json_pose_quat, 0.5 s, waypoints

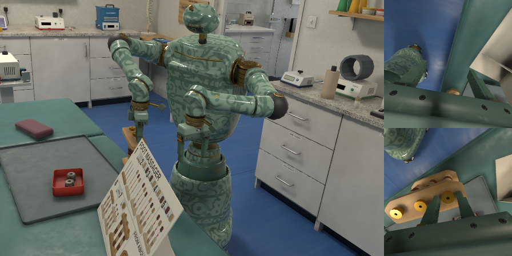R 524 12 878, 0 0 -100, 64 77 0, 35. L 536 275 896, 0 1 -100, 94 -34 0, 88. Base. Camera 1511 901 1463, -78 -51 -37, -57 82 8
{"right": {"position": [0.524, 0.012, 0.878], "rotation": [0.002, 0.342, 0.940, 0.001], "gripper": 0.035}, "left": {"position": [0.536, 0.275, 0.896], "rotation": [0.005, -0.820, -0.572, -0.004], "gripper": 0.088}, "base": [0.000, 0.000, 0.000]}

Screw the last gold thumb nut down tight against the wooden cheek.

{"right": {"rotation": [0.002, -0.045, 0.999, -0.002]}, "left": {"position": [0.536, 0.274, 0.896]}}
